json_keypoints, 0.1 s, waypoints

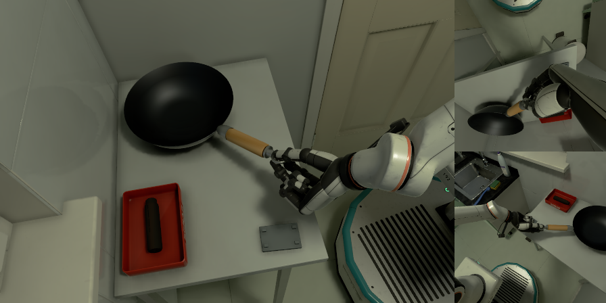R 553 -191 930, 46 -85 -27, 4 32 -95, 0, tips 21 59 175, 34 76 177, 9 77 178, -14 61 79, -31 60 72. Base. Camera 753 179 1611, -12 -53 -84, -94 33 -8
{"arm": {"points": [498.5, -89.4, 962.4, 552.8, -194.5, 939.7, 553.6, -188.1, 920.7], "thumb": [21.3, 59.0, 175.1], "index": [33.8, 76.0, 177.1], "middle": [9.2, 76.8, 177.9], "ring": [-14.0, 61.1, 79.3], "little": [-31.1, 59.6, 72.3]}, "base": [0.0, 0.0, 0.000]}

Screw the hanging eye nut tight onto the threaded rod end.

{"arm": {"points": [498.5, -88.9, 962.2, 552.6, -194.2, 940.5, 553.5, -188.0, 921.4], "thumb": [21.6, 59.8, 174.6], "index": [33.8, 76.7, 176.6], "middle": [9.2, 77.3, 177.1], "ring": [-14.3, 60.7, 79.4], "little": [-30.3, 59.0, 72.1]}, "base": [-0.3, 0.1, 0.000]}
